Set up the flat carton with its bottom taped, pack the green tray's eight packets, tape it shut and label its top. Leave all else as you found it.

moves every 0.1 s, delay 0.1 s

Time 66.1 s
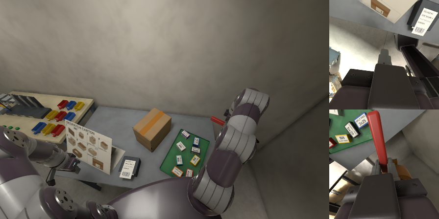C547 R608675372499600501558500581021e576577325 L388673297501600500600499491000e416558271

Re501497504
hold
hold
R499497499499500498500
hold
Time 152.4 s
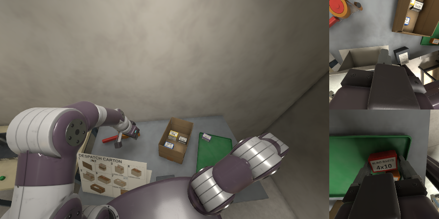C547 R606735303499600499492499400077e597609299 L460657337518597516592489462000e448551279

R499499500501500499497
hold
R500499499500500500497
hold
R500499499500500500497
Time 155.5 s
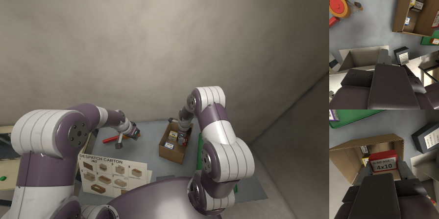C547 R528684350501600497464498407069e533566315 L461659337518597516592489462000e448553279

hold
hold
R500499499500500500497
R499499500500500500497
R499499500500500500497
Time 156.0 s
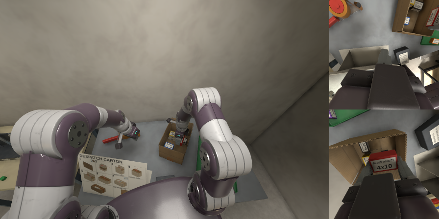C547 R526686352500600499462499407069e531568317 L461659337518597516592489462000e448553279

R498498500500500500497
R498498499500500500497
R499498499500500500497
R500499499500500500497
R500499499501500500497
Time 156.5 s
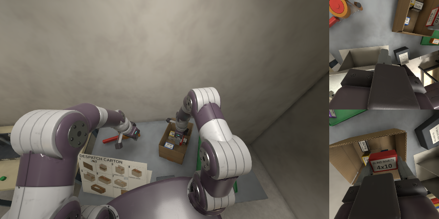C547 R526685352500600499462499407069e531568317 L461659337518597516592489462000e448553279

R500504498501500500497
R501522498501501500497
R502541498501501500497
R501550498
R500550499
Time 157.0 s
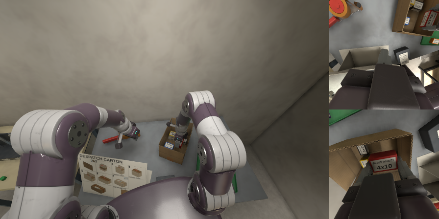C547 R526698352500600500461500408069e530575322 L461659337518597516592489462000e448553279

R500550499
R500549498501500500497
R501549498501500500497
R500547498501500500497
R500537499500500500497
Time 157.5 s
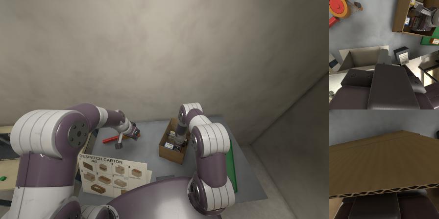C547 R526726352500600500461500408069e529599332 L461659337518597516592489462000e448553279

R500524499500500500497
R500512499501500500497
R500504499501500500515
R500500499
hold
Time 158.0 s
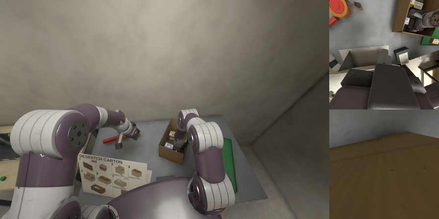C547 R526736351500600500461500408084e528611334 L461659337518597516592489462000e448553279

hold
R500496499
R500484499
R500470499
R500458499
R500453498
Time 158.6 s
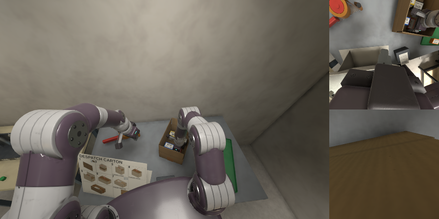C547 R526727351500600501461500408084e529600332 L461659337518597516592489462000e448553279

R500451498
R500451499
R499451499
R499452499
R500457499
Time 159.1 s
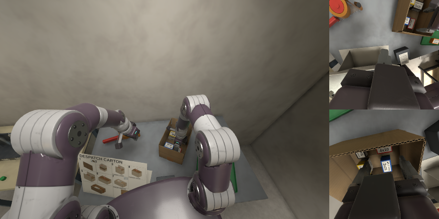C547 R526703351500600501461501408084e530581325 L461659337518597516592489462000e448553279

R505463495498503500500
R522466481495512500500
R541472467493522499503
R553486459496530499500
R558500457501534499500
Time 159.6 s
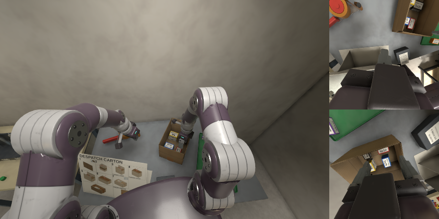C547 R536684344500600496446496416087e537565314 L461659337518597516592489462000e449553279

R559510457503537499500
R557516457504540498503
R556522458504541497500
R554528459503541497500
R552536461503540496500
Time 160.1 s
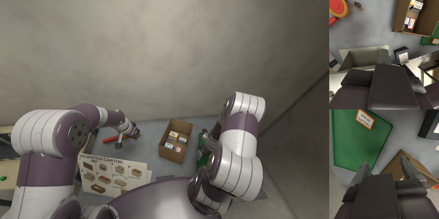C547 R566689322499600502405500470090e557565305 L461659337518597516592489462000e448553279

R547545464502538496500
R534556469499531500500
R521558477497523504500
R509537486497513503500
hold
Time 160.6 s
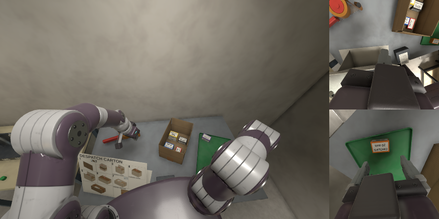C547 R587717306499600501405498532090e577592298 L461659337518597516592489462000e448553280

R499501498
hold
hold
hold
hold
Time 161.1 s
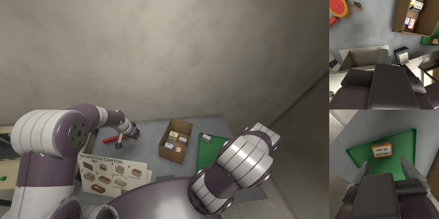C547 R587718305499600501406499534090e578592298 L461659337518597516592489462000e448553280

R501499499
hold
hold
R500501499
R500515496500502499500
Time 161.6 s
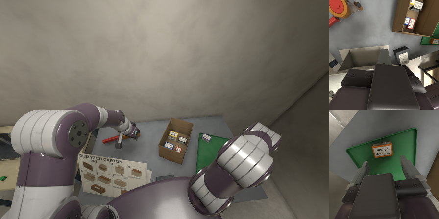C547 R588718305499600501406499534090e578592298 L461659337518597516592489462000e448553279

R501530493500503499500
R500536494
R500535497500501499500
R499526499
R499516500500500499497
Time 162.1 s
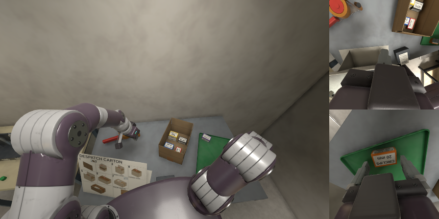C547 R588733303500600500407500537090e580606298 L461659337518597516592489462000e448553279

R499507499500500500497
R499501499500500500497
hold
R500499499500500500497
hold
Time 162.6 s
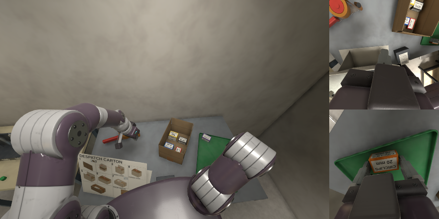C547 R588737303500600500407500537081e581611299 L461659337518597516592489462000e448553279

R499499499500500500497
hold
R499499500500500500497
hold
R499499499501500499497
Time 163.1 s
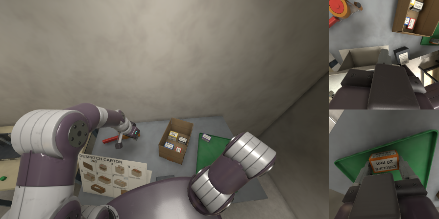C547 R588737304500600500407500537075e581611299 L461659337518597516592489462000e448553279

hold
R499499499500500500497
hold
R500499499500500500497
hold
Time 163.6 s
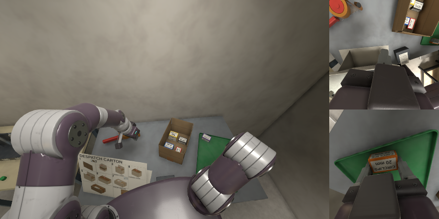C547 R588737304500600500407500537070e580611299 L461659337518597516592489462000e448553279

R499499499500500500497
R499499499500500500497
R499498499500500500497
R499493500500500500497
R499486500500500500497
R500473499500500500497
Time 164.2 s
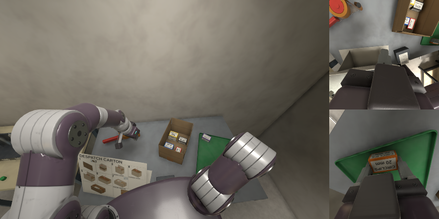C547 R588736303500600500407500537069e580610299 L461659337518597516592489462000e448553279

R498460501501499499497
R489453508503491498497
R478450516504483497497
R469449523503476498497
R459449530500468501497
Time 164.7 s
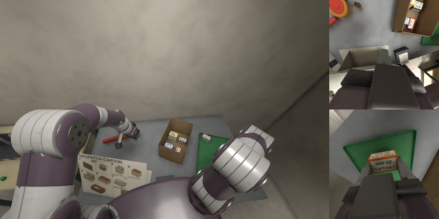C547 R583716307504600504403503525069e570590296 L460659337518597516592489462000e447553279

R453449535497462503497
R449451537496460503497
R447454539496459503497
R444457539496460503497
R441462540496461503500
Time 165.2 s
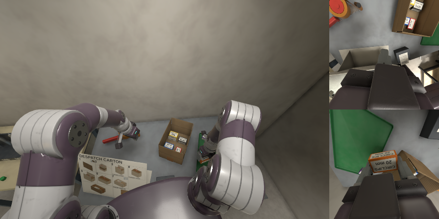C547 R559689326500600501409500458069e550567301 L461659337518597516592489462000e448553279

R439469543495463503500
R443487542498466502497
R451516538504470501500
R464529528506478500500
R482518513504489500500
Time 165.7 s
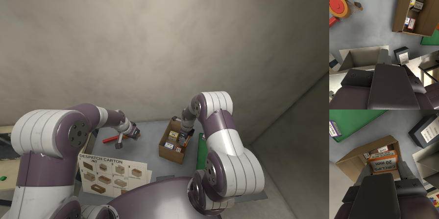C547 R529683349501600497457498410069e532570313 L461659337518597516592489462000e448553279

R495504502502497501497
R499499498502499501497
R500498499501500500497
R500499500500500500497
R499499500500500500497
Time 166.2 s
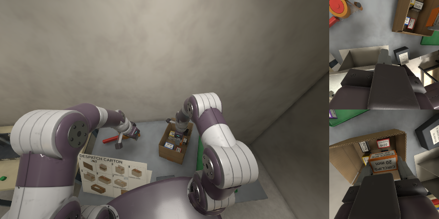C547 R526685351501600500462500408069e531570313 L461659337518597516592489462000e448553279

R499499500500500500497
R500501499500500500497
R501518499501500500497
R501539499501500500497
R500553500500500500497
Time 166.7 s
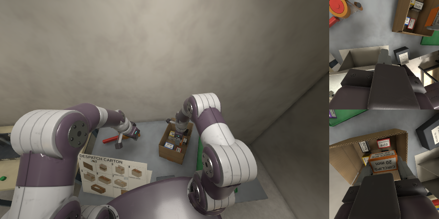C547 R526689352501600500462500408069e531573315 L461659337518597516592489462000e448553279

R500558500500500500497
R500559499501500500497
R501557497501500500497
R501543497501500500497
R500528498
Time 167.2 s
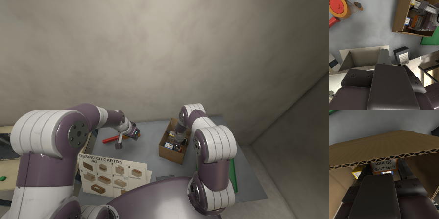C547 R526720352501600499462500408069e529597327 L461659337518597516592489462000e448553279

R500515499
R500506499500500500515
R500501499
hold
hold
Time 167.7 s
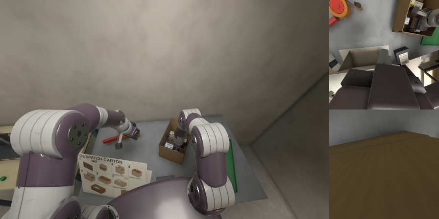C547 R526728352501600500462500408084e529605329 L461659337518597516592489462000e448553279

R500498499
R500486499
R500471499
R499457498
R499448499
